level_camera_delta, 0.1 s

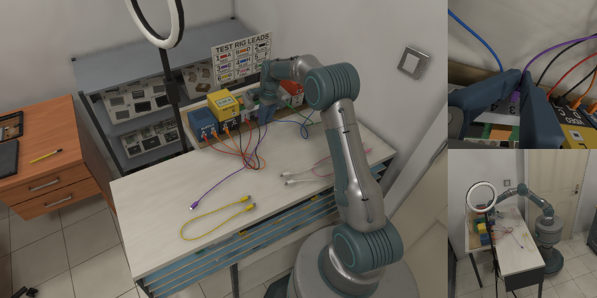R 122 821 920, -12 99 -3, -87 -12 -48, 5. Base. Camera 873, -4 73 68, 100 6 0

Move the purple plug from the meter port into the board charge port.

R499500505503500496495 B500500500
